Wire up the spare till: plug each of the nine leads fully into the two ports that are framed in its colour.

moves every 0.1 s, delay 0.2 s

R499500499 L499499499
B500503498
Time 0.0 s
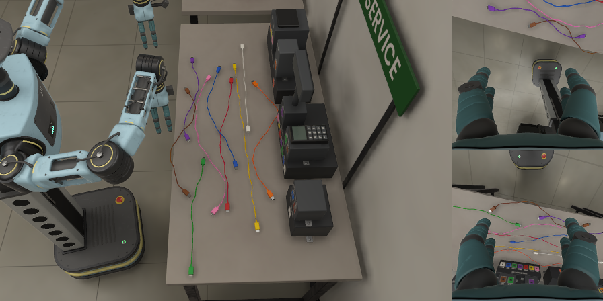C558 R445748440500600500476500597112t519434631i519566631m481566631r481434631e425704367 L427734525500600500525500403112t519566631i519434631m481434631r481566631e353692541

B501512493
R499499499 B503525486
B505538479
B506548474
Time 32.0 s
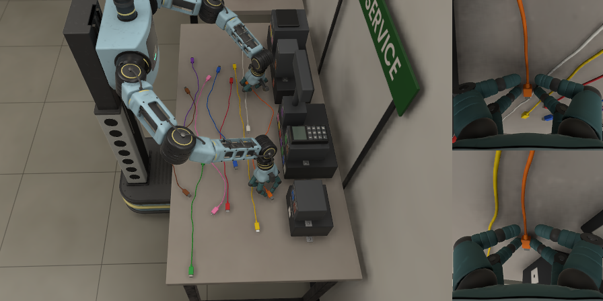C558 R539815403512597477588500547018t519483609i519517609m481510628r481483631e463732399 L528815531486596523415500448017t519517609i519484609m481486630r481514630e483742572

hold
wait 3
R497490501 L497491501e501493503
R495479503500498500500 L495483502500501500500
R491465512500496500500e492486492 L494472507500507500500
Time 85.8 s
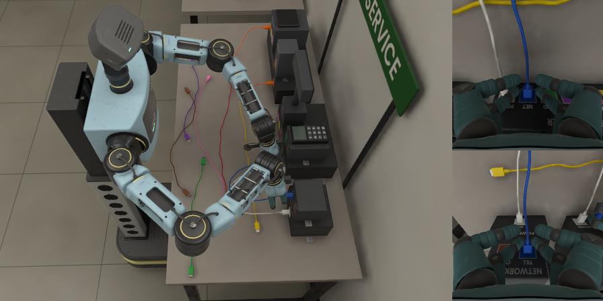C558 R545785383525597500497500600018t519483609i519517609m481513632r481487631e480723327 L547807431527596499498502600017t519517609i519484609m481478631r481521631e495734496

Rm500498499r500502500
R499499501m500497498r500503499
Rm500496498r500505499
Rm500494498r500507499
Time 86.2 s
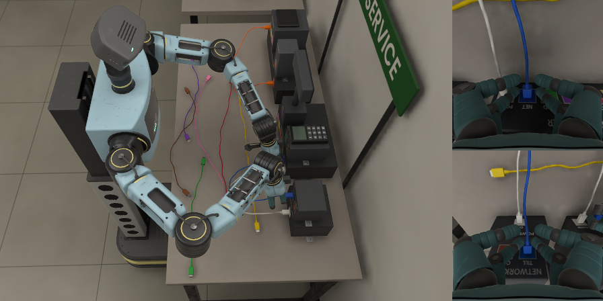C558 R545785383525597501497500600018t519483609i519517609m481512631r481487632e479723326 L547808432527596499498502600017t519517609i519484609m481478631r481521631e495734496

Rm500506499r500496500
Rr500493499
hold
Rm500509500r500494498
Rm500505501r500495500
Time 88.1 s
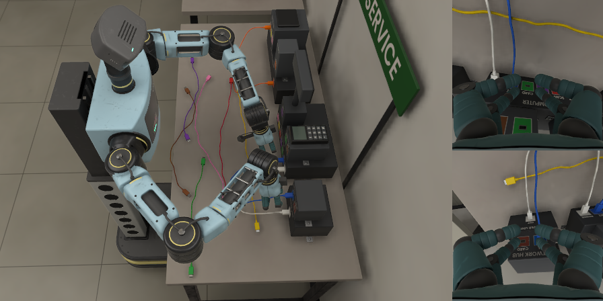C558 R540775373525597495519500598018t519483609i519517609m481522631r481479631e472719321 L539795443527596506468503595017t519517609i519484609m481479631r481521631e494727508

R494499439499538500500 L483492556501460501500e488494535
R493499438499539500500 L483492557501460501500
R493500438499539500500 L484493558500459502500
R492499438499538500500 L485492559500460502500
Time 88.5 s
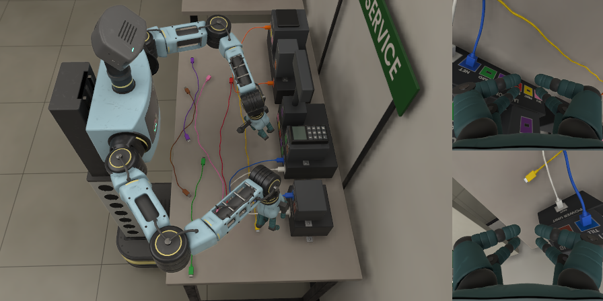C558 R538775352521597485559500581018t519483609i519517609m481521631r481479631e464720315 L533792461520596518430502571017t519517609i519484609m481479631r481521631e490725520

R492499437499538500500 L485492560500460501500
R494499438499537500500 L486492560501460501500
R498499441499535500500 L486493560501460501500
R507499447499531500500e507497503 L487494555501464502500e479496528
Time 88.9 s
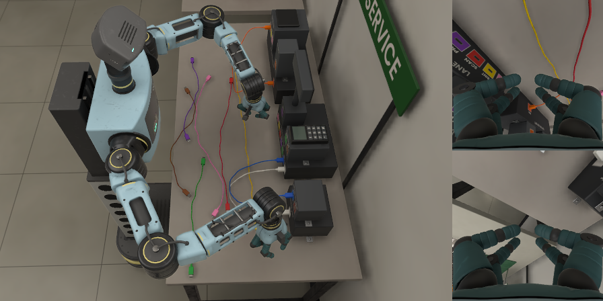C558 R536775330512597478588500547018t519483609i519517609m481521631r481479631e458721312 L528790481510597524405502532017t519517609i519484609m481479631r481521631e483725533

R515499454499527500500 L489494549500469501500
R516499464499520500500 L491496539500477501500
R512499474499513500500 L493497529500484500500
R506499485499507499500 L495498517
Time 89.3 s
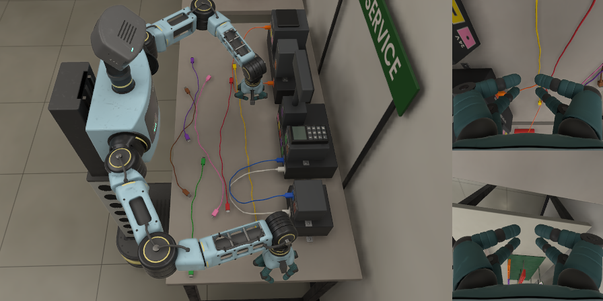C558 R539775313503597475599500515018t519483609i519517609m481521631r481479631e462720314 L524788498499597525400500494017t519517609i519484609m481479631r481521631e475724542

L497498508501496500500
hold
hold
hold
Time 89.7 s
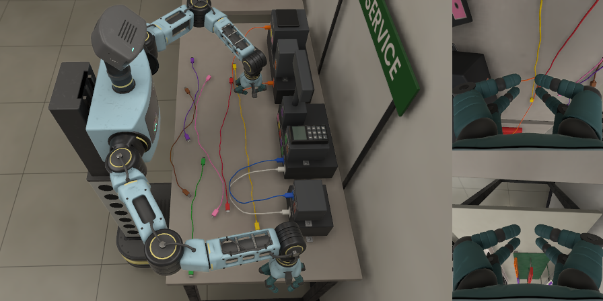C558 R541775309502597474600500508018t519483609i519517609m481521631r481479631e463720314 L523787502497597526401500486017t519517609i519484609m481479631r481521631e473724544

L499500501 B500501500
B498507500
B494517500
R498498503500500500500 B489530500
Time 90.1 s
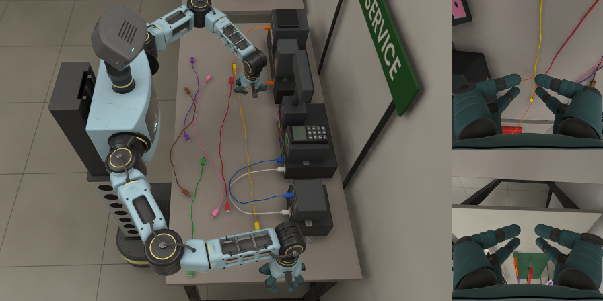C558 R541775309502597474600500508018t519483609i519517609m481521631r481479631e463720315 L523787503496596526401500486017t519517609i519484609m481479631r481521631e473724544

B485543500
B481553500
B479559500
B478562501
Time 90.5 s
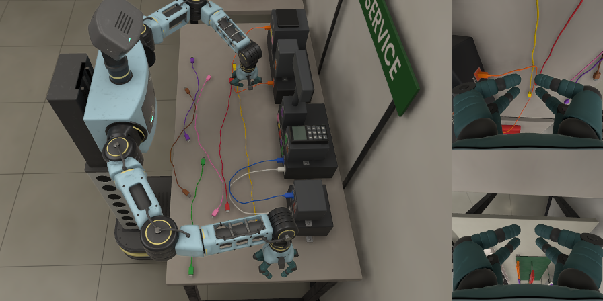C558 R536775322502597474600500508018t519483609i519517609m481521631r481479631e459720325 L518787516496596526401500486017t519517609i519484609m481479631r481521631e468724555

B478563501
B479561500
B481556500
B483548500
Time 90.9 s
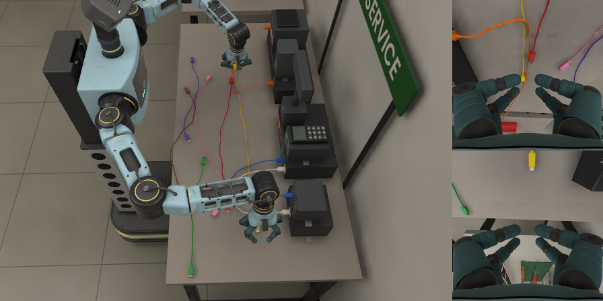C558 R525775351502597474600500508018t519483609i519517609m481521631r481479631e447720356 L507787544496597526401500486017t519517609i519484609m481479631r481521631e457724585

B486537500
B491525500
B496512500
hold
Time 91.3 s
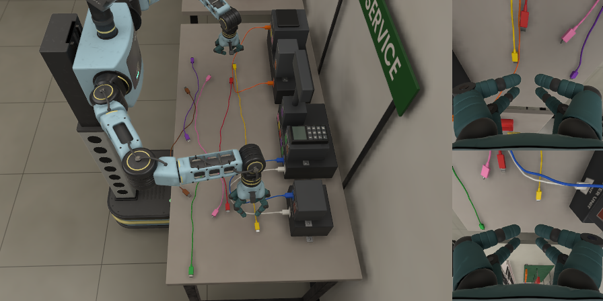C558 R518774368502596474600500509018t519483609i519517609m481521631r481479631e441720372 L501788561497597525401500486017t519517609i519484609m481479631r481521631e451724601

hold
hold
hold
hold
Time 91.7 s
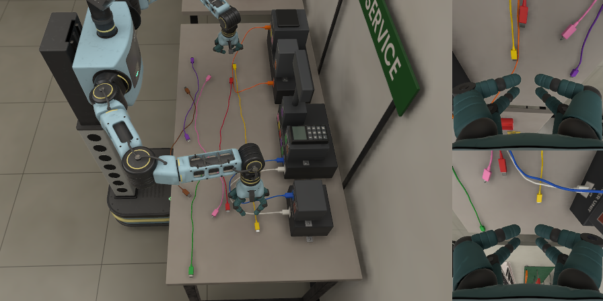C558 R519776367502597474600500508018t519483609i519517609m481521631r481479631e441720373 L501787560496596526401500486017t519517609i519484609m481479631r481521631e451724602

hold
hold
hold
hold
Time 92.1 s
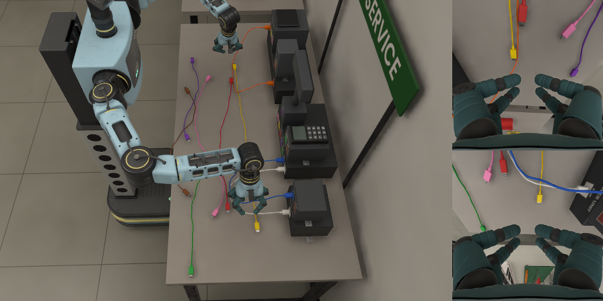C558 R519775368502597474600500509018t519483609i519517609m481521631r481479631e441720373 L501787561496597526401500486017t519517609i519484609m481479631r481521631e450724602

hold
hold
R504502501 L504500501
R510506501 L510500501
R518511502 L517500501
